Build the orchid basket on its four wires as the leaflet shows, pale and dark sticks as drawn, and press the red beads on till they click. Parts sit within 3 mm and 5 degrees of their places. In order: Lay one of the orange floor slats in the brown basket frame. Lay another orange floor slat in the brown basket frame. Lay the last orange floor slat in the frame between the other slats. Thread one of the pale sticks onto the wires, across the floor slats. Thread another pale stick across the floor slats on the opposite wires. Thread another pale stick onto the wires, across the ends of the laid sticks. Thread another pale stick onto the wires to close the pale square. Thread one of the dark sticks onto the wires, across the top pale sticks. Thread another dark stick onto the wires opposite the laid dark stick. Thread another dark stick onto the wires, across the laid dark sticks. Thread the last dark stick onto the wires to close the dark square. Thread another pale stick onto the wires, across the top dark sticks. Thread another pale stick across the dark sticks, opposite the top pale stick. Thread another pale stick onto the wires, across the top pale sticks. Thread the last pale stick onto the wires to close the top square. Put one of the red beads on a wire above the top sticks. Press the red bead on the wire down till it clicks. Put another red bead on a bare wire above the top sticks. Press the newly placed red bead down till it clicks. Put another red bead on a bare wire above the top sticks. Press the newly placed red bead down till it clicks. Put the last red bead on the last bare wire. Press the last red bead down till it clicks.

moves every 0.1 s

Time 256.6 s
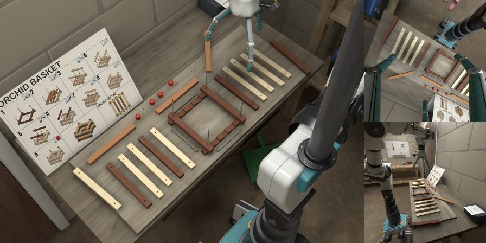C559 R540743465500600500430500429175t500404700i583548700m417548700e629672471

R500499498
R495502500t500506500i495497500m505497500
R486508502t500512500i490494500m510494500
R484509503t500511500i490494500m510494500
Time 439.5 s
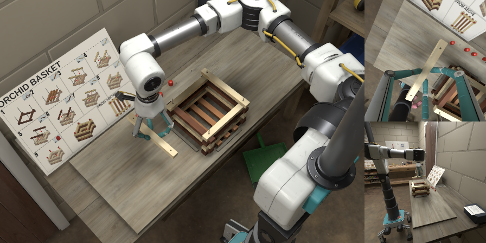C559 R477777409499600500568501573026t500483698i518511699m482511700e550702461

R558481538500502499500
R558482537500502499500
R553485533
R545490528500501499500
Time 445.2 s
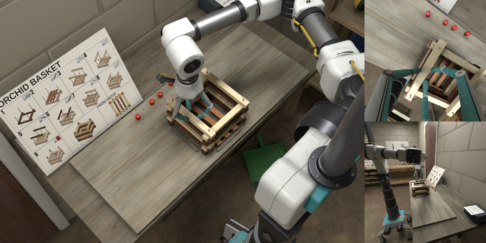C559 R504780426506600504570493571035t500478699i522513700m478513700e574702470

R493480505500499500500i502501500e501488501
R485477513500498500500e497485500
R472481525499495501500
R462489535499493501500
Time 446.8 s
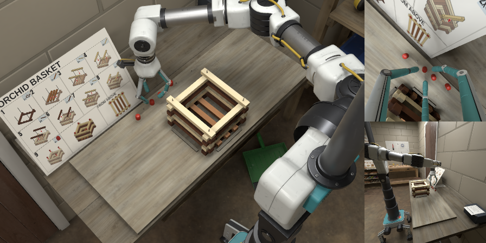C559 R470801458500600499550500587042t500473699i524514700m476514700e557712463

hold
hold
R500505498t500503500i498498500m503498500
R500511497t500505500i496497500m505497500
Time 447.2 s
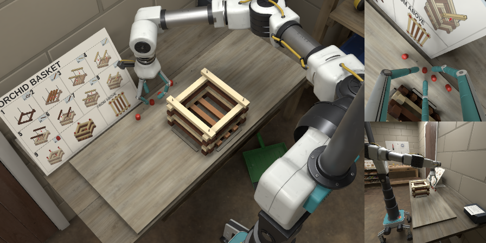C559 R469802458500600500550500587038t500475699i523513700m478513700e557713463

R500516497t500505500i496498500m505497500
R499515498t500501499m502498499
R500510498t500507498i491495497m509494497
Rt500501500i498499500m501499500
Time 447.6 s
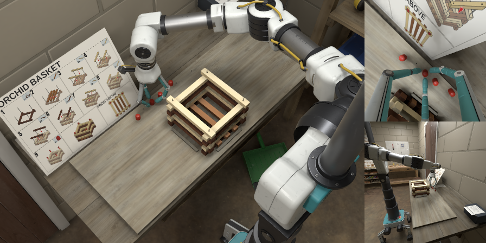C559 R469808458500600500550500587022t500482698i515509698m485508698e556716462

Rt500505499i493496498m507496498
R500499499t500498501i503502501m497502501
Rt500498501m497502501
hold
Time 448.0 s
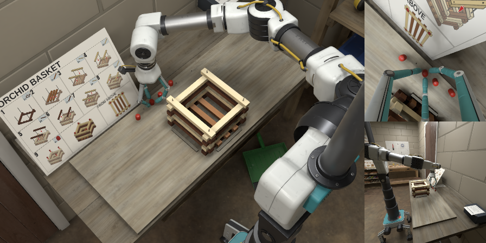C559 R469808458500600500550500587026t500480699i517510699m483509699e556716462

Rt500506501i494497501m506497501
Ri494496501
Rt500507500i494496500
Rt500505499i496498499m503498499
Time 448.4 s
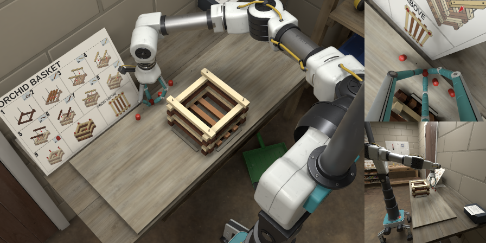C559 R469808458500600500550500587015t500486700i512507700m488507700e556716462

Rt500507499i494496499m505497499
Rt500509498i491494499m507495498
Rt500510497i491494498m509494497
Rt500511496i490492496m511492496
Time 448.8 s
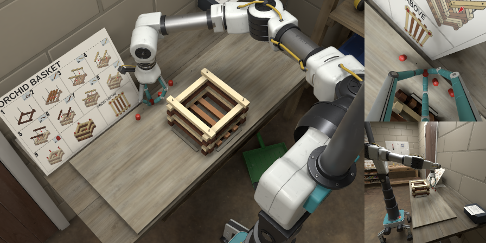C559 R469808458500600500550500587013t500488700i511507701m488507700e556716462

Rt500512496
Rt500512496
hold
hold
R500493498
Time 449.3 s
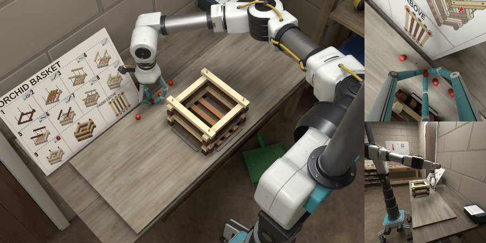C559 R469808458500600500550500587013t500488700i511507701m489507700e556716462

R501486498
R502471497
R506458494
R511447489
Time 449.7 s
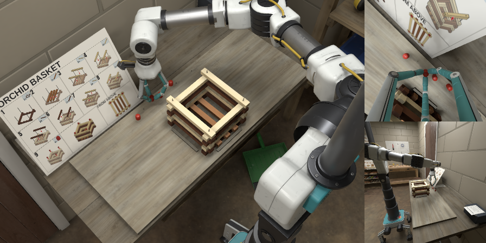C559 R470799457500600500550500587013t500489700i512507701m489507700e558712464

R518442483
R525443477
R531446473
R535452470
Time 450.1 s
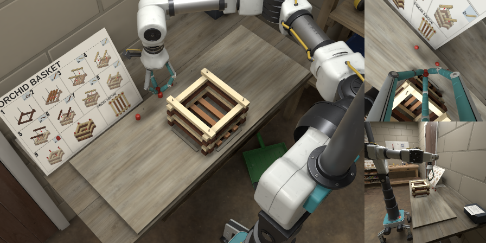C559 R478779450499600500550500587013t500489700i512507701m489507700e566702468

R535459469e524479508
R531472472
R525485477
R516499485
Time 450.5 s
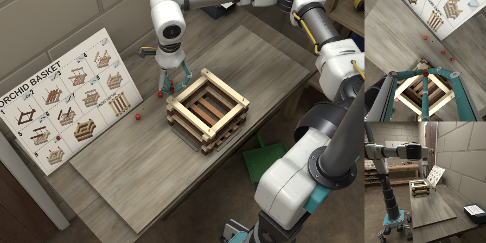C559 R490768441499600500550500587013t500489700i512507701m489507700e573696471

R508507491
R503508496499500499500
hold
hold
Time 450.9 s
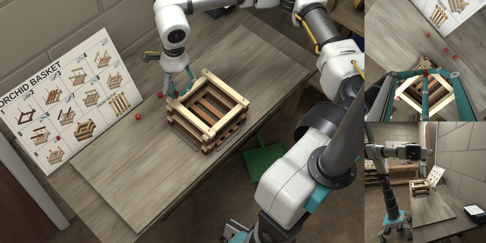C559 R492770439500600499550500587013t500489700i512507701m489507700e575698471

R500499498
hold
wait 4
R499499498501500500500
R497500497503500499500
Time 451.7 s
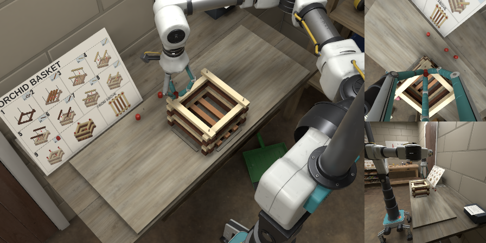C559 R492770439500600500550500587013t500489700i512507701m489507700e574698471

R494501496505500498500
R493502496506500497500
R493502496506500497500
R494502496506500497500
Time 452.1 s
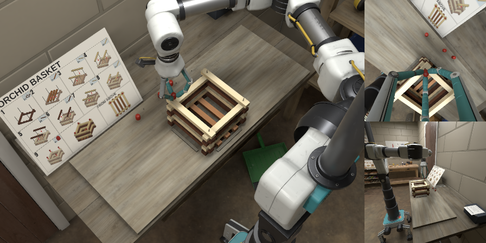C559 R490772438504600506550492586013t500489700i512507701m489507700e569697469

R496503497
R498504498
R499505499
R500506499
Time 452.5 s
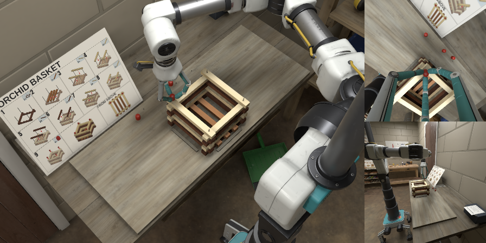C559 R489773438505599509549490586013t500489700i512507701m489507700e566697468

R500505498
R500503498
hold
hold
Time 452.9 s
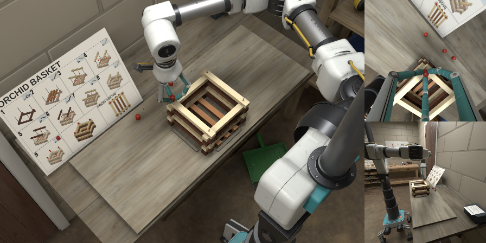C559 R489775438505599509549490586013t500489700i512507701m489507700e566698468

hold
Rt500500499i498499499m501499499
Rt500500499i499500500m501500500
Rt500499500i501500500m499500500
Ri501500500m499500500
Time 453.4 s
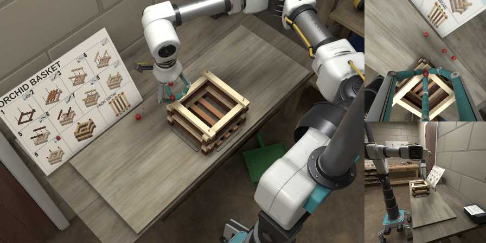C559 R489775438505599509549490586016t500488699i513508701m488508701e566698468

Rt500499501i501500500m499501500
Rt500498500i502501500m498501500
R501495500497500501500t500495499i505503499m496503499
R502491501495500503500t500493499m495503499
